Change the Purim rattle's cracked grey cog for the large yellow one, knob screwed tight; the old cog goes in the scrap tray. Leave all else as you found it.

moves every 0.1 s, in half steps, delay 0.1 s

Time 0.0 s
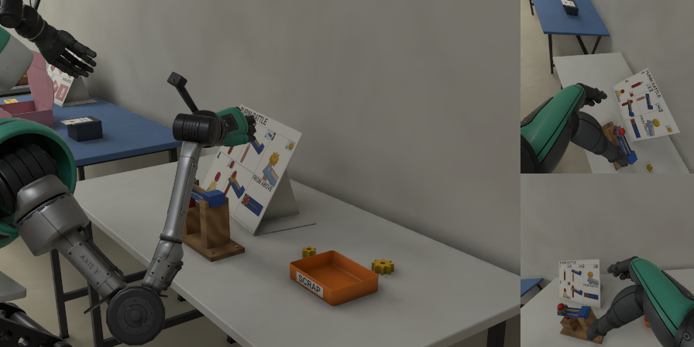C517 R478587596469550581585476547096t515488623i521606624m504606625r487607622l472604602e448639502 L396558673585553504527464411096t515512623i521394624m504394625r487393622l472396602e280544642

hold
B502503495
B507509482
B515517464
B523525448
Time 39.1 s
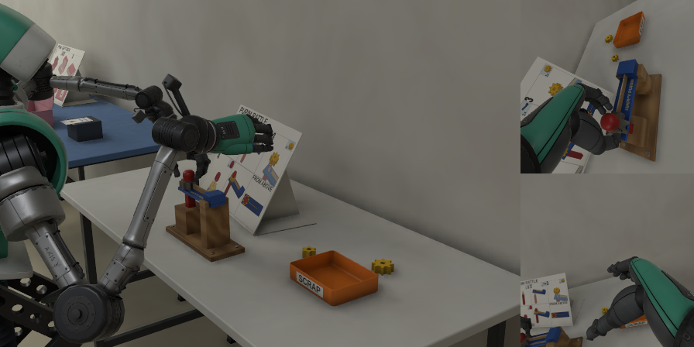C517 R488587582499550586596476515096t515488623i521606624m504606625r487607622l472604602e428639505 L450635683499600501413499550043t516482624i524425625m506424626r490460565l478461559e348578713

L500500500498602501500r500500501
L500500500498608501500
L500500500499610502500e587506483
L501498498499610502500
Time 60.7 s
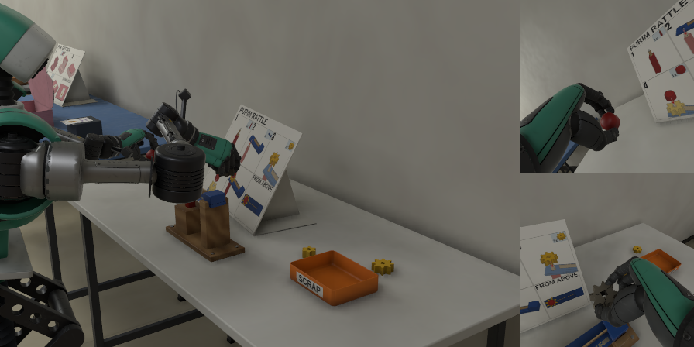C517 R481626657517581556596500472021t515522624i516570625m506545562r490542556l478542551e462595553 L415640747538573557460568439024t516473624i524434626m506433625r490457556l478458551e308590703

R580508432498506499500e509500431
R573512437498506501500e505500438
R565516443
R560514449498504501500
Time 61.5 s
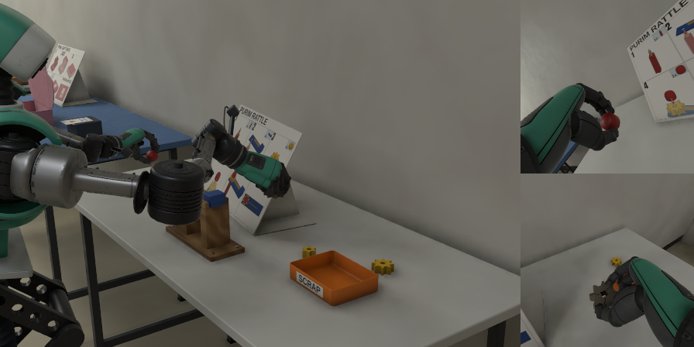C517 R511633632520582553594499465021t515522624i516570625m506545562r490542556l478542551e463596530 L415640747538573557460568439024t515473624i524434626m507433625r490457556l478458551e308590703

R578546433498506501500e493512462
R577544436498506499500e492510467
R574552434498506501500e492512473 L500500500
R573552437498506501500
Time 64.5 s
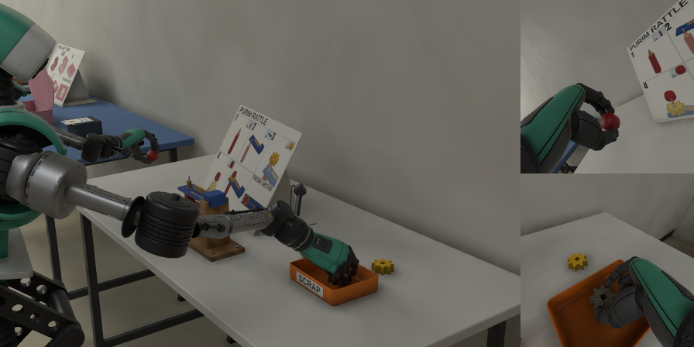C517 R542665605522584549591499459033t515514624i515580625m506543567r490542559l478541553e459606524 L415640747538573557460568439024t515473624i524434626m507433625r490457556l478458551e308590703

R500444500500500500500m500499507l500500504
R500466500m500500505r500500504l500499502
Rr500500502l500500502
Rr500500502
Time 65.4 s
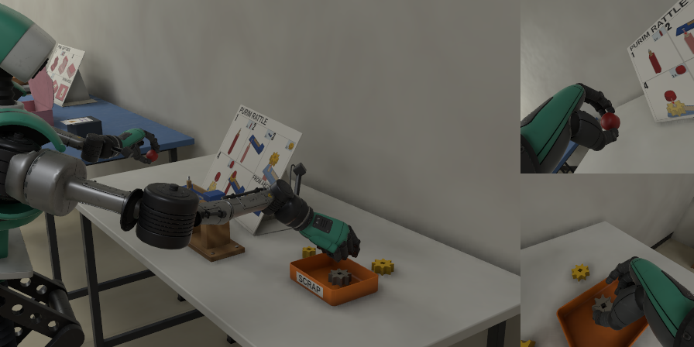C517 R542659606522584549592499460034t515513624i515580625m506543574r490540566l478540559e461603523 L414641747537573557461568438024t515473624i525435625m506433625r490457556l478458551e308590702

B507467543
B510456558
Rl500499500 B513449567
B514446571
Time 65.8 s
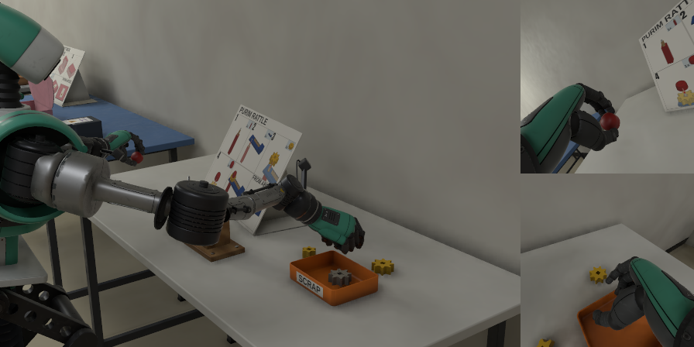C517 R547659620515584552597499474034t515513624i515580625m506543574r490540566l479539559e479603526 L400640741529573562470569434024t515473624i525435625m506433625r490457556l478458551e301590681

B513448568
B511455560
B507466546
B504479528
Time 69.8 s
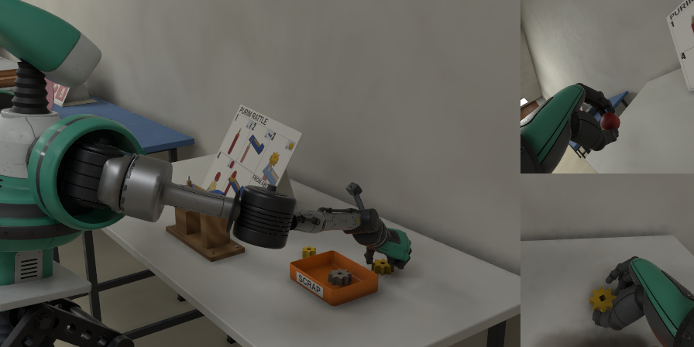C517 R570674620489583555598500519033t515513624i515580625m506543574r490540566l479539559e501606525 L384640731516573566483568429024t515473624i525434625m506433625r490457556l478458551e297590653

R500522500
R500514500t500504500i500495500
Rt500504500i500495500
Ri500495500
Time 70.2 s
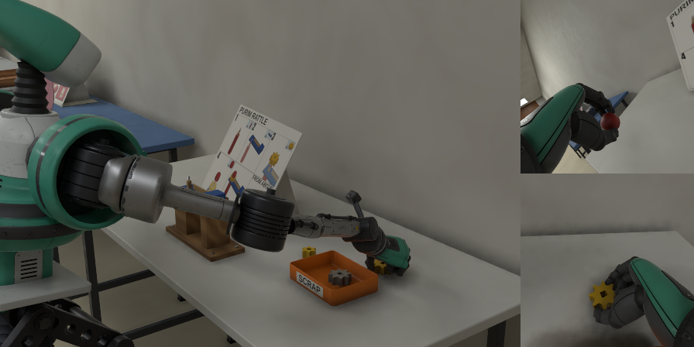C517 R570676620489583555598500519026t515518624i515574625m506543574r490540566l479539559e500608526 L384640730516573566483568429024t515473624i525434625m506433625r490457556l478458551e297590653

Rt500504500i500495500
Rt500504500i500495500
Rt500501500i500499500
Rt501509499i501490498m500500499r500500498l500501499
R500498500t501519496i502481495m500500497r500500497l501501498
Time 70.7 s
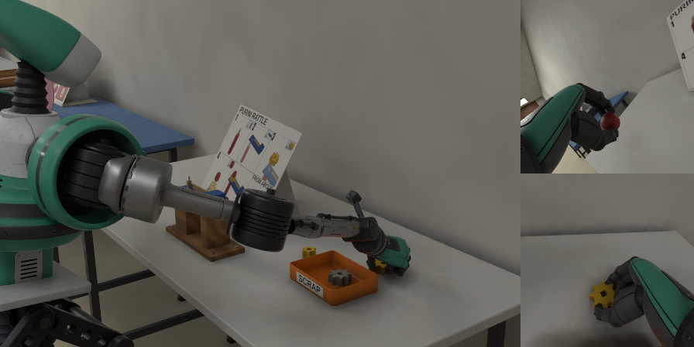C517 R570676620490583555598500519023t515520625i515571626m506543574r490540566l479539559e500607526 L384640730516573566483568429024t515473624i525434625m506433625r490457556l478458551e297590653

R500490500t502526493i503475492l501501497
R499478498m500500497r500500497e505484494
R499462498t502525493i503475492m500500497r500500497l500500498
R499450498m500500497r500500497l500500498
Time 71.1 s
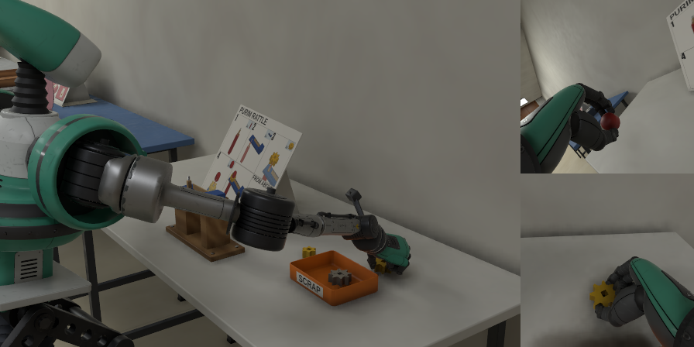C517 R570673620490583555598500519018t515523624i515569625m506543570r490540563l479540556e501605525 L384640731517573566483568429024t515473624i525434625m506433625r490457556l478458551e297590653

R498444501m500500497r500500497l500500498
R500442500m500500497r500500497l500501498
R500440500
R500444500i504474491m500500497r500501497l500501498
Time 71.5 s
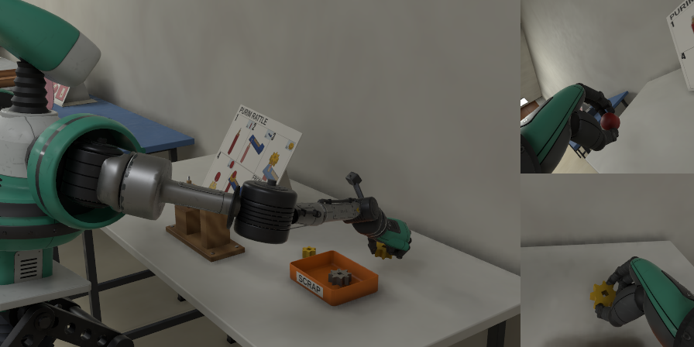C517 R570662620490583555598500519018t515523624i514569625m506543566r490540559l479540554e502601521 L384640730516573566483568429024t515473624i525434625m506433625r490457556l478458551e297590653

R500450500
R498462501
R499478498m500501499r499501499l500501498
hold
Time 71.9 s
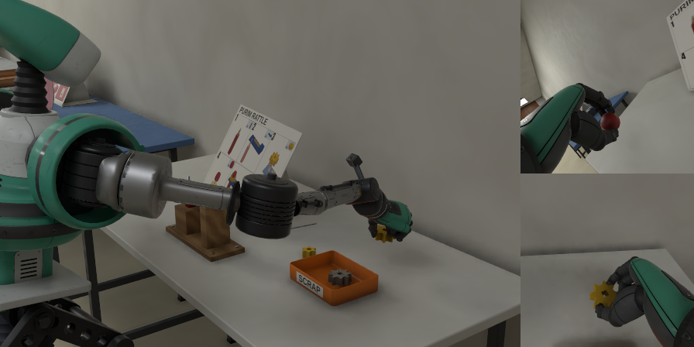C517 R570653620490583555598500519018t515523624i514569625m506543564r490541557l478541552e502598520 L384640730516573566483568429024t515473624i525434625m506433625r490457556l478458551e297590653

hold
Rm500501499r500501499
hold
B500502497
B500509489
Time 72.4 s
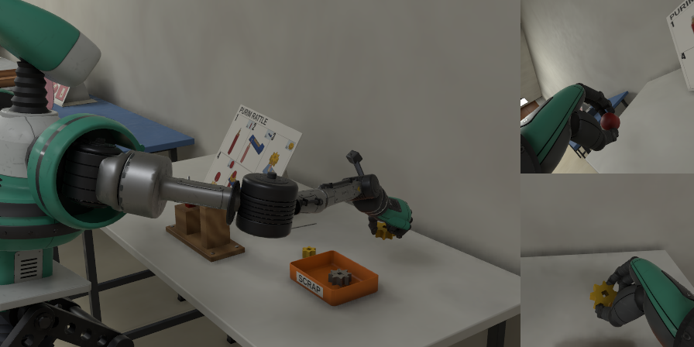C517 R570653619490583555598500519019t515523624i514569625m506545562r490543556l478542550e502598520 L384640731517573566483568429024t515473624i525434625m506433625r490457556l478458551e298590654

B500520477
B500531465
R495496506500500500500 B500541454
Li497510497m500509496 B501549445
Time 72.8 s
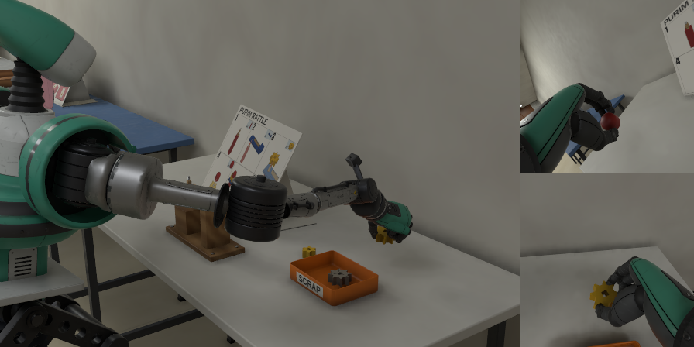C517 R568653612493583556599500512019t515523624i514569625m506545562r490543556l478542550e491598517 L390640736521573565478569431024t515473624i525434625m506433625r490457556l478458551e299590669

R499498502 B502555438
B502558433
R501500502 B502560430
B502561430
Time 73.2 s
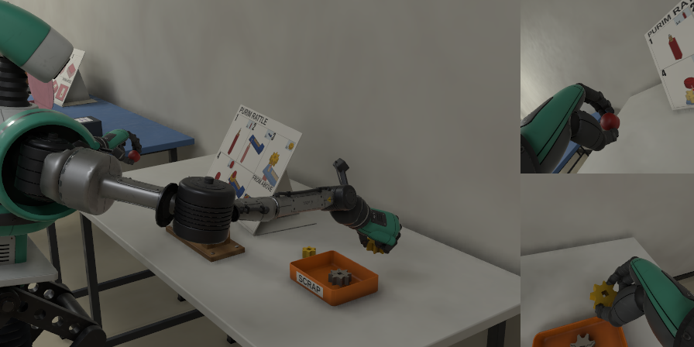C517 R560653596503583556600500494019t515523624i514569625m506545562r490543556l478542550e467598516 L407640749532573560466568435024t515473624i523434625m506433625r490457556l478458551e306590699

B502559432
B502554438
B501547445
B501540455
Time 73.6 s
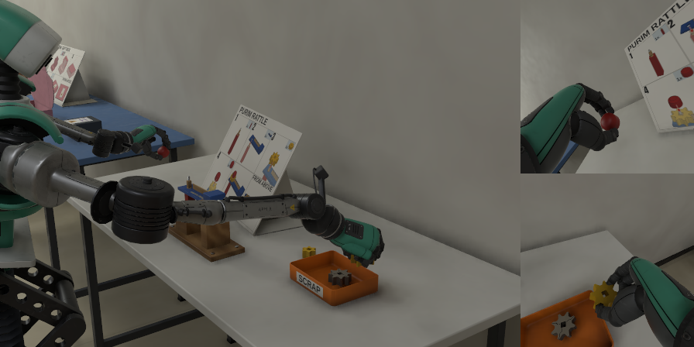C517 R549653581513583554597500476019t515523624i514569625m506545562r490543556l478542550e444598518 L426641759543573553455568443024t515473624i523434625m506433625r490457556l478458551e318590727

B500530465
B500519479
Rt501524493r500501500 B499508491
hold
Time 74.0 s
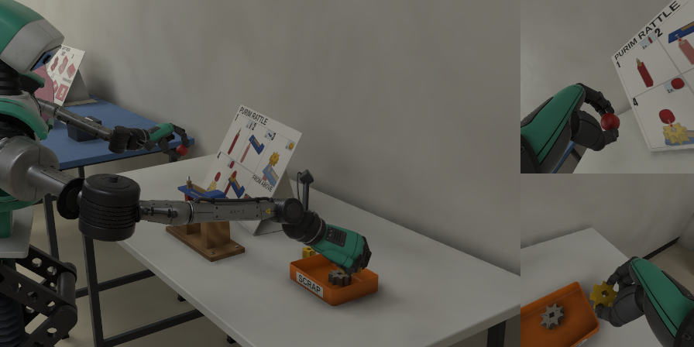C517 R544653574518583553595500468019t515523624i514569625m506545562r490543556l478542550e435598520 L436641763547573549450568447024t515473624i523434625m506433625r490457556l478458551e323590737

hold
hold
hold
Lt501481494i499509498
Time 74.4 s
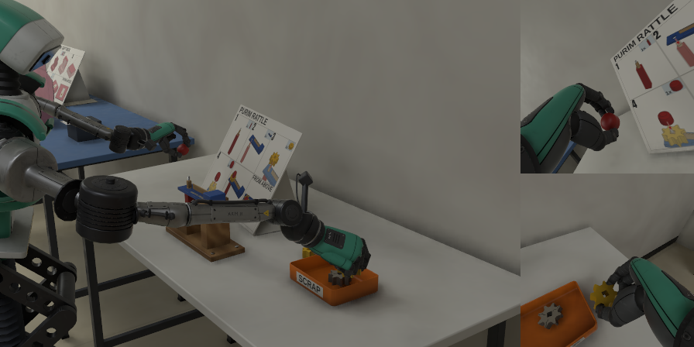C517 R544653573518583553595500468019t514523624i514569625m506545562r490543556l478542550e435598520 L437640762547573550450568447024t515473624i523434625m506433625r490457556l478458551e323590737

hold
hold
R485492506 Lt500484495i499509498m500507498
R470482517 Lt500487496i499507498m500506498
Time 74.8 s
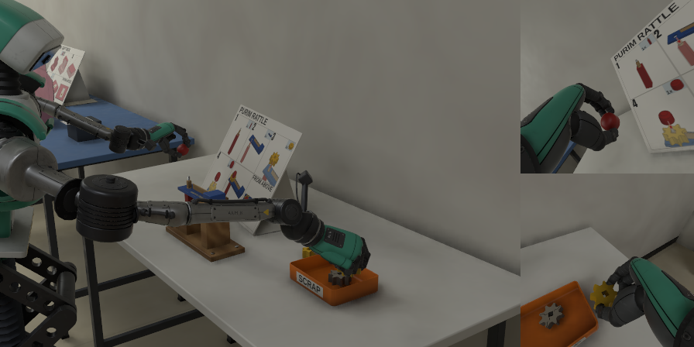C517 R544653574518583553595500468019t514523624i514569625m506545562r490543556l478542550e435598520 L436640762547573550450568447024t515473624i524434626m507433625r490457556l478458551e323590737

R443468534498498501500
R424458546496498501500
R411452553496498501500
R408450556496496501500
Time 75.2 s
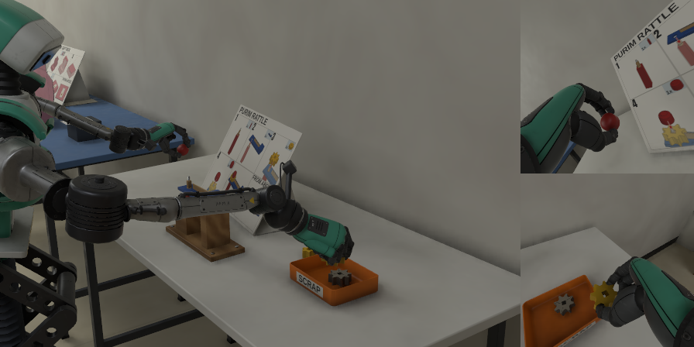C517 R532647581518584552595500468019t514523624i514569625m506545562r490543556l478542550e430595513 L436640762547573550450568447024t514473624i524435626m507433625r490457556l478458551e323590737

R407452559
R406456561496496501500
R407458565e496484495
R410460568496496501500 Lt502486497
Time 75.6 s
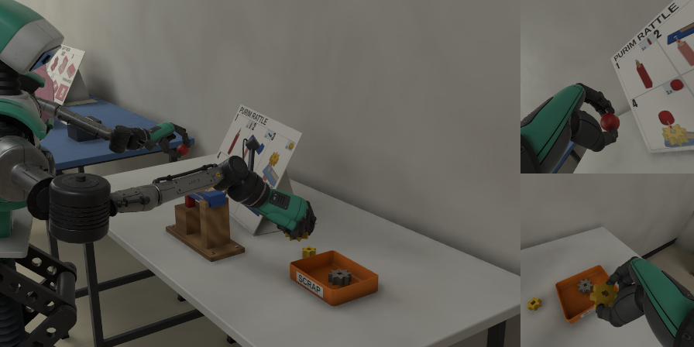C517 R513637592517585550595499470019t514523624i514569625m506545562r490543556l478542550e427593509 L436640762547573550450568447024t514473624i524435626m507433625r490457556l478458551e323590737

R410464570497496503500
R411468572497496503500
R414472576496496501500
R418476576496496501500e534494538
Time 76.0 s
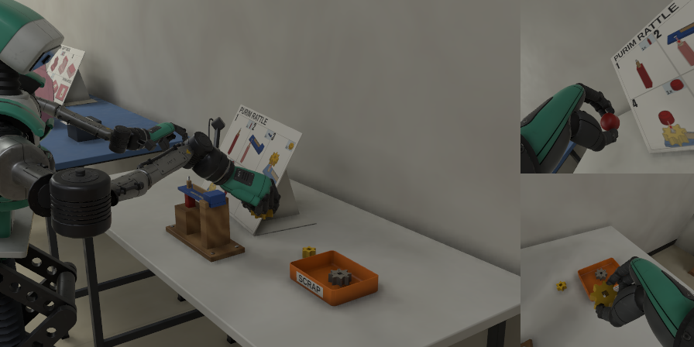C517 R493630608516586549596498472019t514523624i514569625m506545562r490543556l478542550e430592512 L436640762547573550450568447024t514473624i524434626m507433625r490457556l478458551e323590737

R431480569496498501500
R440486559496498501500
R438488566496498501500
R431490577496496501500
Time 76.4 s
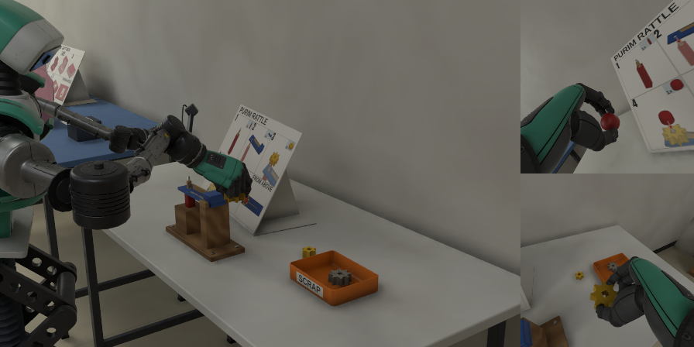C517 R482627619515587547596498473019t514523624i514569625m506545562r490543556l478542550e437591521 L436640762547573550450568447024t514473624i524434626m507433625r490457556l478458551e323590737

R426492589496496501500e548498586
R427496592496498501500e546496599
R430502596496498501500e541498611
R435508597494498502500e533502619
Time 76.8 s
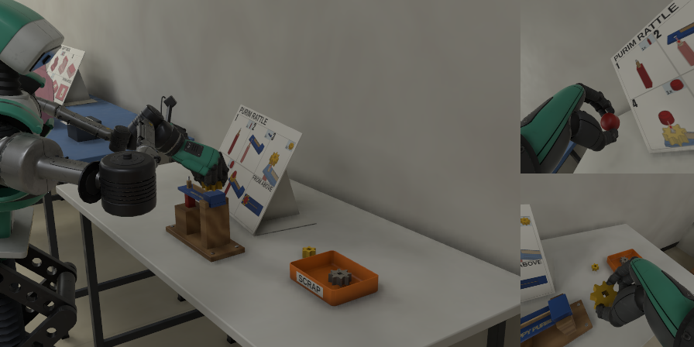C517 R466625639514588545597497475019t514523624i514569625m506545562r490543556l478542550e446591540 L436640762547573550450568447024t514473624i524434626m507433625r490457556l478458551e323590737

R438512600494496502500e525506620 Lt503486497
R440514601e513506621
R444518600498496501500e502508618
R451520594498498501500e493506611
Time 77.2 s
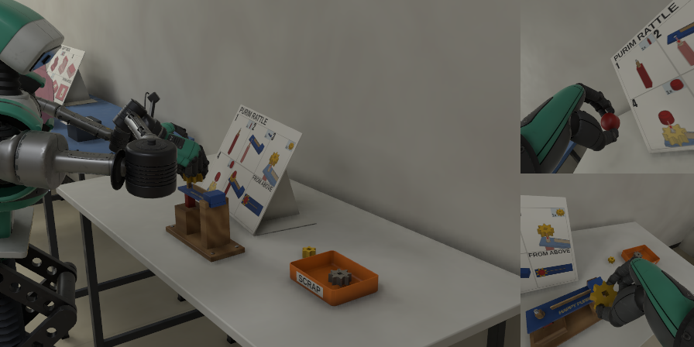C517 R454629660513590542597497477019t514523624i514569625m506545562r490543556l478542550e449592564 L436640762547573550450568447025t516473625i524434626m507433625r490457556l478458551e323590737

R461516574498498501500
R474512552498498501500
R488506524
hold
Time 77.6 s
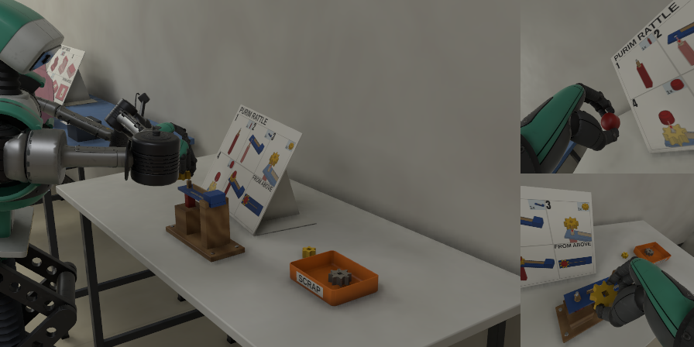C517 R448631671512591541597497478019t514523624i514569625m506545562r490543556l478542550e447594578 L436640762547573550450568447025t516473625i524434626m507433625r490457556l478458551e323590737

hold
R499498498
Lt501486496
hold
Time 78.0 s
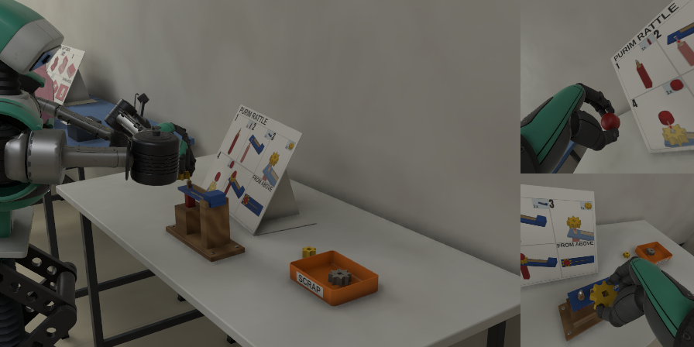C517 R448631671512590541597497478019t514523624i514569625m506545562r490543556l478542550e447594577 L436640762547573550450568447024t516473624i524434626m507433625r490457556l478458551e323590737

R501500502
R504500513
R508500527
R511500543498502501500
R513502550
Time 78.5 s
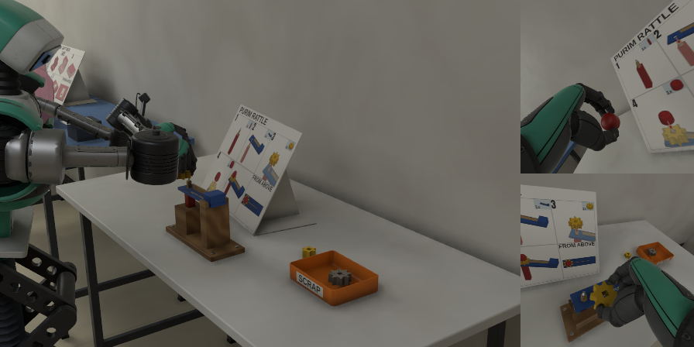C517 R449631674512591541597497478019t514523624i514569625m506545562r490543556l478542550e446594582 L436640762547573550450568447024t516473624i524434626m507433625r490457556l478458551e323590737

R511506545498500501500
R509512531
R506520513
R501524504e499504502
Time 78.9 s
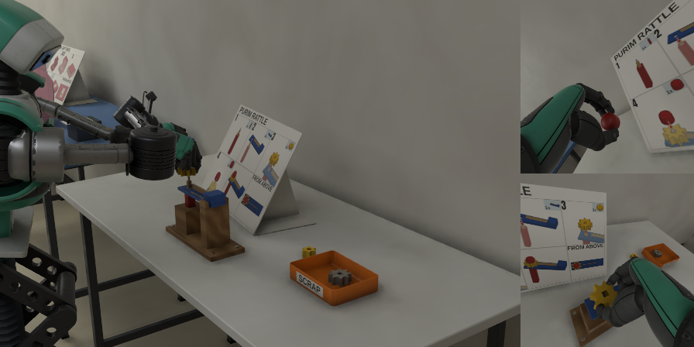C517 R451633683512591539597497477019t514523624i514569625m506545562r490543556l478542550e444595587 L436640762547573550450568447024t516473624i524434626m507433625r490457556l478458551e323590737

R499524498
R499524498
R500524500
R500524500 Lt500486496
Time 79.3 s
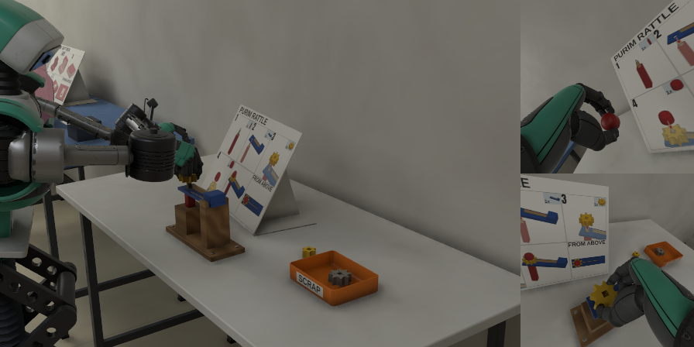C517 R451638683512591540597497477019t514523624i514569625m506545562r490543556l478542550e444596587 L436640762547573550450568447024t516473624i524434626m507433625r490457556l478458551e323590737

R500522500
R499518498
R500510500
hold
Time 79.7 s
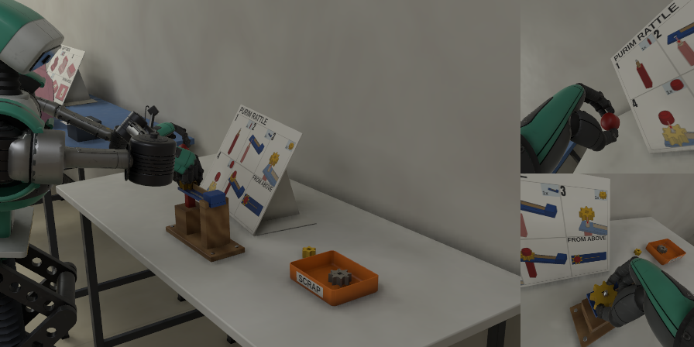C517 R451642683512591540597497477019t514523624i514569625m506545562r490543556l478542550e444598587 L436640762547573550450568447024t515473624i524434626m507433625r490457556l478458551e323590737

hold
hold
R500502500498502501500t501513497i502487497
Rt499500500i500499500
R500504500500502500500t500499500i500501500
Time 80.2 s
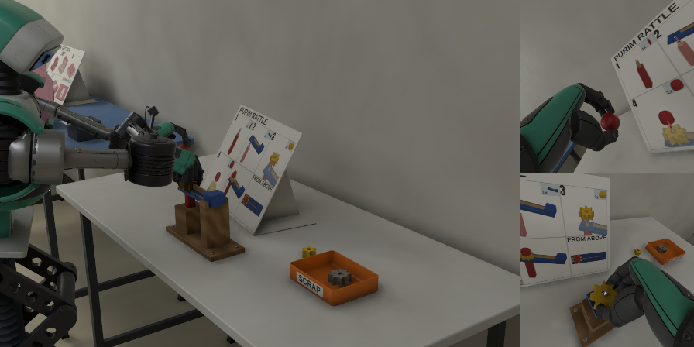C517 R451642683512591539597497477020t514523624i514569625m506545562r490543556l478542550e444598588 L436640762547573550450568447024t515473624i524434626m507433625r490457556l478458551e323590737

R499500498t500499500i500502500 L501498498
R499488498t500498500i500502500 L504496484497496503500
R499470498t500497500i500502500 L507492469493490504500
R500450492499500498500t500491500i500509500m500499504r500498503l500498503e505472496 L514486442488482508500
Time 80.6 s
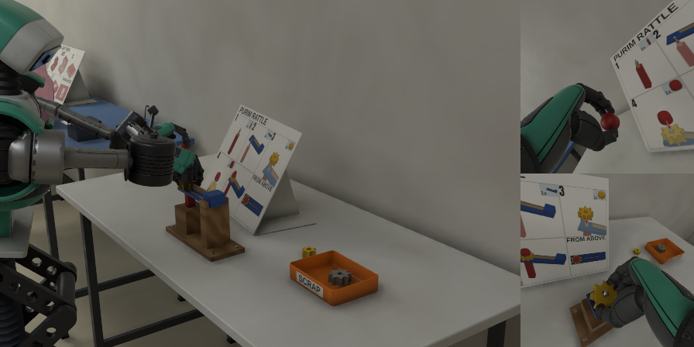C517 R451640683512591539597497476024t514520624i514572625m506545562r490543556l478542550e444597587 L437640759545575549451566444024t515473624i524434626m507433625r490457556l478458551e325590738

R500442479498498494500t501490500i501510500m500499506r500499503l500499503e511466486 L518480420483476513500
R503450447494494487500t501494500i501507500r500498507l501498506e519468457 L522478404478472517500t502485496m499507497
R506466415490490482500m500500506r500500504l501499503e523474431 L523480401476472518500t502483495i499508498m499508497
R514476394488488474500m500500506r500499503l501498503e523472408 L522478400477472515500t502482495i499509498m499509497
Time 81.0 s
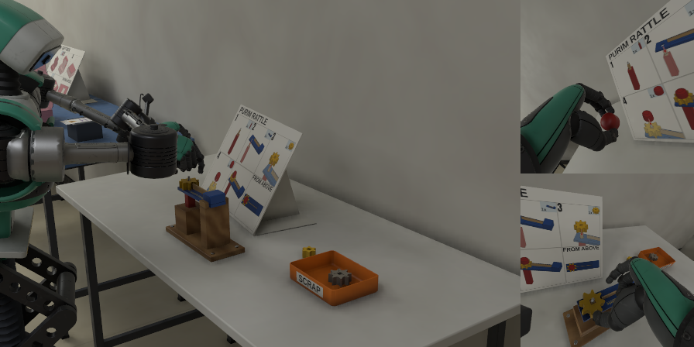C517 R452630673518591537597489480036t514512624i515581625m506544569r490541562l479540556e447591580 L440637742529585544456553427024t515473624i524434626m506433625r490457556l478458551e343587742

R520486390490486472500r500500502l501499503e518474399 L521478402477472513500t502481494m500509497
R528494396491486469500m500500503e511474397 L518480411478472511500
R535502406491486471500r500500502l500500502e503480399 L517484422480474510500
R541508421492486473500r500500502l500500501e496484407 L517484424480476510500
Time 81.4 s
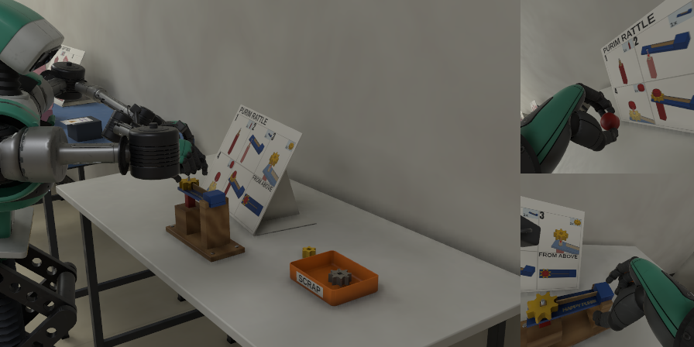C517 R458629652533588534594468491036t515512624i515581625m506544574r490541564l479539558e450586559 L443633723515592535468538413024t515472624i524434626m506433625r490457556l478458551e365582740

R545514434493488475500l500500501e491492419 L519482417478476509500
R559524439494488473500r500499501e486496419 L519482411475474507500e591478461
R576534438495486468500r500499501e482502418 L520482406473472508500e586462452
R586542445497484468500e480508427 L520480404473470506500e578452446
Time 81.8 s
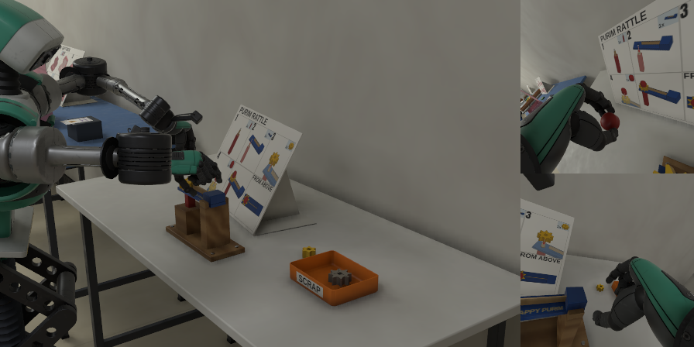C517 R470633639546582534587450501036t515512624i515581625m506544574r490540566l479539559e447585542 L447630706505598521482521404024t515472624i524434626m506433625r490457556l478458551e383577733

R586546458497486470500e482516447 L520480404474470504500e574454447
R569538471500490477500e488514466 L518484411474474504500e557460448
R547526484500494485500 L515492423476476503500e546458451
R523512493500496492500 L509506447482484501500e529468464
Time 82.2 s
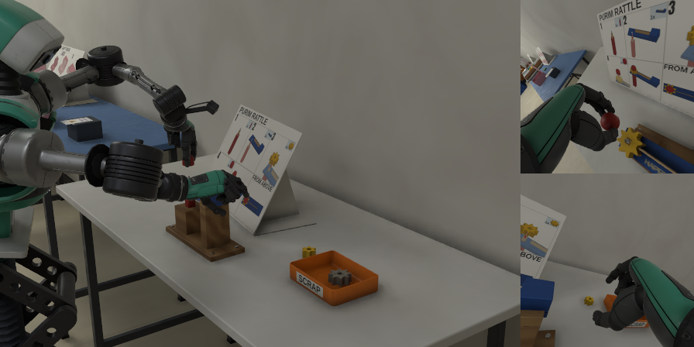C517 R485640633557574537577437508036t515512624i515581625m506544574r490540566l479539559e444587535 L450628687500600504500504400024t515472624i524434626m506433625r490457556l478458551e396568722

L504518472490492501500e517480478
L502516491e505490488
Lt501487497i498507498m500507498
hold
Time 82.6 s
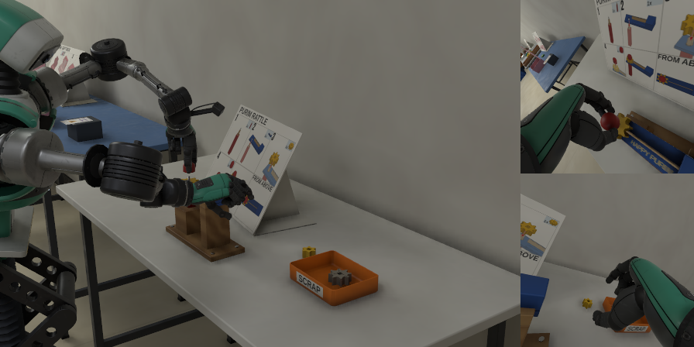C517 R486641633557573537576436509036t515512624i515581625m506544574r490540566l479539559e444588534 L451630683500600500504500400024t515472624i524434626m506433625r490457556l478458551e398565719

hold
hold
hold
L496508501500498500500
L495516504e499496498
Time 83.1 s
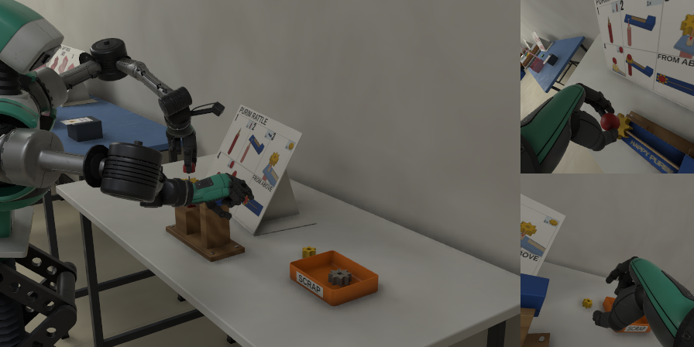C517 R486640633557573537576436509036t515512624i515581625m506544574r490540566l479539559e444587534 L451631683500600500505500400024t515473624i524434626m506433625r490457556l478458551e398565719

L497522503e501492496
L498520501e501490496
L500518500e503500497
L500512500e503502497
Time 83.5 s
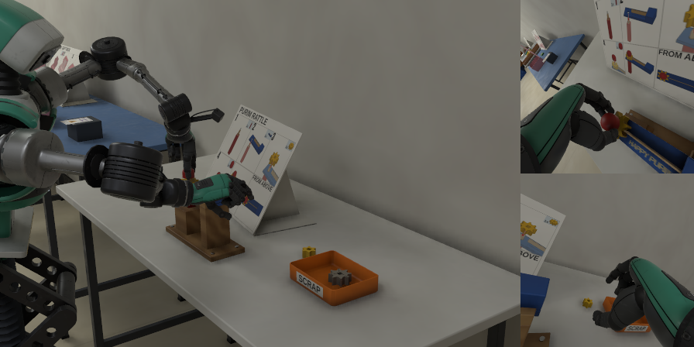C517 R486640633557573537576436509036t515512624i515581625m506544574r490540566l479539559e444587534 L451635683500600500505500400024t515473624i524434626m506433625r490457556l478458551e398564718

Le503502497
hold
Lt501484495i499507498
hold
Lt502483495i499508498m500507497
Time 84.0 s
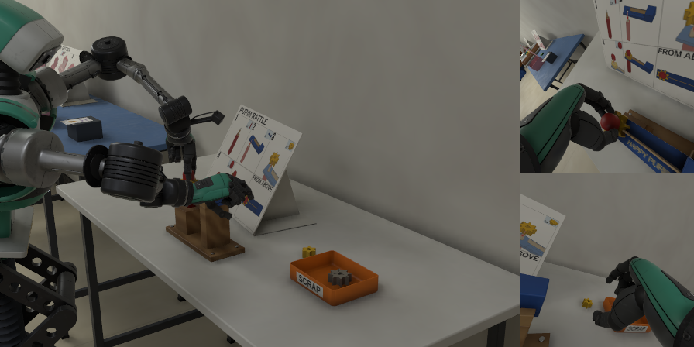C517 R486640633557573537576436509036t515512624i515581625m506544574r490540566l479539559e444588534 L451636683500600500505500400024t515473624i524434625m506433625r490457556l478458551e398564718

L500500500500508500500t502482495i499509498m500508497
L499500498500520500500
L498500499500542500500
L498500499498566501500t501482495
L498502499498590501500t501481494i498510497m500509497e441496547
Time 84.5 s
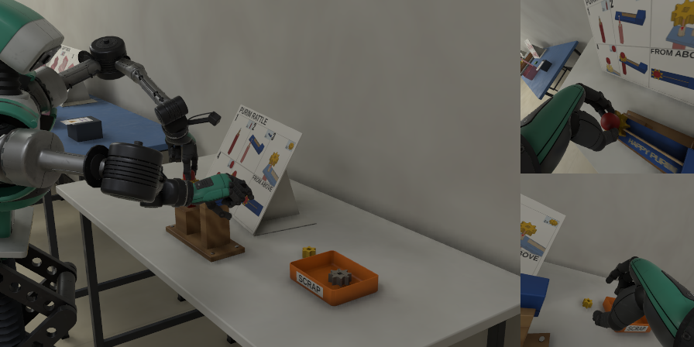C517 R486641633557573537576436509036t515512624i515581625m506544574r490540566l479539559e444588534 L451636683500600500485500401024t516473624i524434626m506433625r490457556l478458551e394564722

L498502499500606500500
L495500497500614500500e406508561
L493502498501616502500
L493502498499616502500
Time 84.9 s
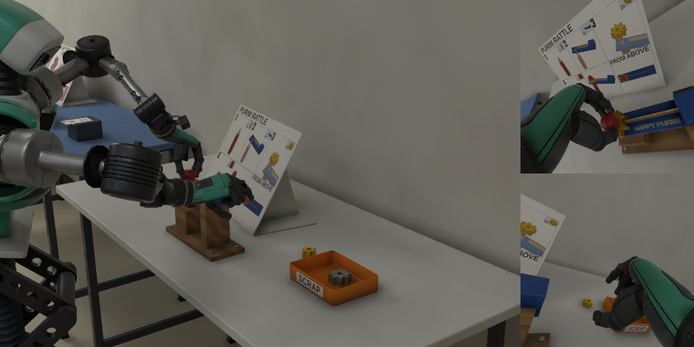C517 R486640633557573537576436509036t515512624i515581625m506544574r490540566l479539559e444587534 L450636683500600500423500436024t516472624i524434626m506433625r490457556l478458551e377565733

L494502500498614501500
L494502500498608501500e415534529
L494502502498600501500
L496504501499592502500
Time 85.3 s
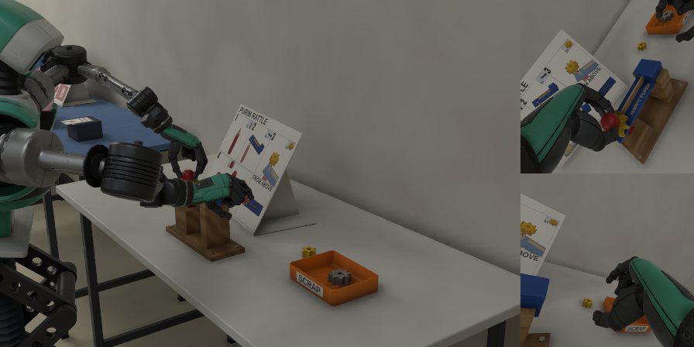C517 R486641633557573537576436509036t515512624i515581625m506544574r490540566l479539559e444588534 L450636683500600501401500516024t515472624i524434626m506433625r490457556l478458551e361572740

L496504501498588501500
L497504503498586501500
L497504503499586502500
L497504503501592504500
